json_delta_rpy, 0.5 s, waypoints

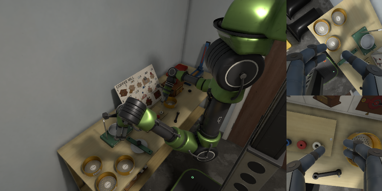R 537 -173 897, 20 0 -98, 26 -96 5, 36, tips 0 -27 146, 12 26 146, -12 26 147. L 401 396 1157, 26 15 -95, 75 -65 10, 30, tips 0 24 146, 12 -23 147, -12 -23 147. Base. Camera -14 707 1765, 51 -59 -62, -76 -65 -1

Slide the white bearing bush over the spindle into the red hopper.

{"right": {"position": {"x": -22.4, "y": 52.1, "z": -30.2}, "rotation": {"roll": -0.1, "pitch": 11.1, "yaw": 35.1}, "grip": 0.29, "thumb": {"thumb_x": 0.0, "thumb_y": 0.1, "thumb_z": 0.0}, "index": {"index_x": 0.0, "index_y": 0.1, "index_z": -0.1}, "middle": {"middle_x": 0.0, "middle_y": -0.1, "middle_z": 0.1}}, "left": {"position": {"x": 0.0, "y": 0.0, "z": -0.1}, "thumb": {"thumb_x": 0.0, "thumb_y": 0.3, "thumb_z": 0.4}, "index": {"index_x": 0.0, "index_y": 0.3, "index_z": -0.3}, "middle": {"middle_x": 0.0, "middle_y": -0.1, "middle_z": -0.1}}, "base": {"forward": -0.1, "left": -0.1, "turn_left": 0.0}}
